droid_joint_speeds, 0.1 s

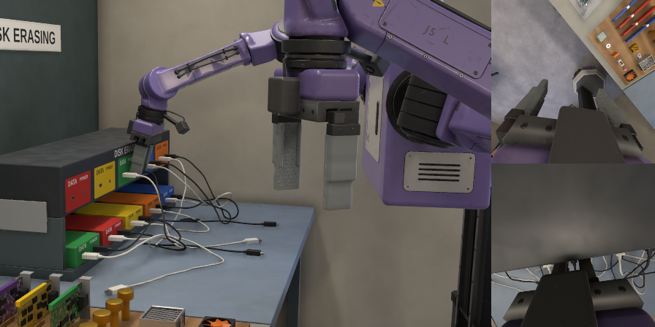R joints 123 38 33 74 -43 -64 43, 644 -352 1023, 24 -3 -97, -12 -99 0, 23. L joints 104 118 106 121 -10 -160 104, 257 523 1161, 0 0 -100, 48 -88 0, 94. Torso joints 816. Base. Camera 281 1201 1292, 7 -99 -16, -100 -7 2

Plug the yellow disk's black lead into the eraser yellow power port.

[0.31, 0.25, -0.01, 0.33, -0.03, -0.13, -0.27, 0.76, -0.01, 0.01, 0.01, 0.01, 0.01, 0.00, 0.00, 0.00, 0.000, 0.000, 0.000, 0.00]
